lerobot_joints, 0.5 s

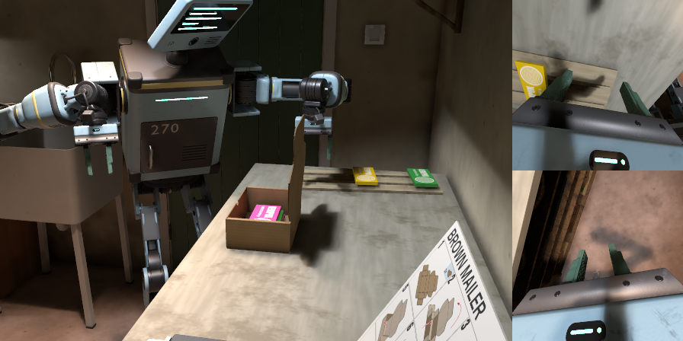R joints 96 67 -54 136 73 -96 61, 438 -291 147, 41 -1 -91, 2 -100 2, 40. L joints 112 72 -76 121 92 -99 20, 423 353 120, 1 1 -100, -49 -87 -2, 88. Torso joints 396. Base. Camera 1809 -360 556, -89 34 -30, 35 94 0
{"right_j1.pos": 95.7, "right_j2.pos": 67.3, "right_j3.pos": -54.4, "right_j4.pos": 136.5, "right_j5.pos": 72.9, "right_j6.pos": -96.4, "right_j7.pos": 61.4, "right_grip.pos": 37, "left_j1.pos": 111.7, "left_j2.pos": 71.7, "left_j3.pos": -75.7, "left_j4.pos": 120.6, "left_j5.pos": 91.8, "left_j6.pos": -98.6, "left_j7.pos": 19.7, "left_grip.pos": 80, "t1.pos": 396.0, "forward.pos": 0.0, "left.pos": 0.0, "turn_left.pos": 0.0}

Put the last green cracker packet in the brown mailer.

{"right_j1.pos": 95.7, "right_j2.pos": 67.3, "right_j3.pos": -54.5, "right_j4.pos": 136.4, "right_j5.pos": 72.8, "right_j6.pos": -96.4, "right_j7.pos": 61.4, "right_grip.pos": 37, "left_j1.pos": 108.6, "left_j2.pos": 80.1, "left_j3.pos": -73.2, "left_j4.pos": 102.5, "left_j5.pos": 89.0, "left_j6.pos": -98.1, "left_j7.pos": -6.2, "left_grip.pos": 80, "t1.pos": 396.0, "forward.pos": 0.0, "left.pos": -0.2, "turn_left.pos": 0.0}
